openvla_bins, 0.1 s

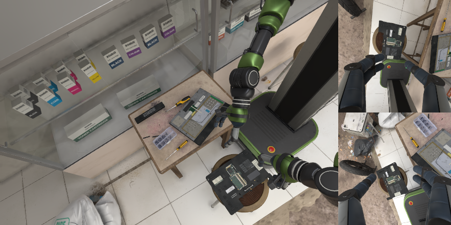R 217 85 745, -23 68 70, -16 -73 66, 80, tips 0 -49 146, 12 48 147, -12 48 147. L 353 211 661, 0 39 92, -59 -75 32, 44, tips 0 31 145, 12 -30 146, -12 -30 146. Camera 1608, -18 -46 -87

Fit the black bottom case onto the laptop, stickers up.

129 137 121 131 134 131 162 128 128 128 128 128 128 128 128 128 124 132 125 129 130 124 92 128 128 128 128 128 128 128 128 128
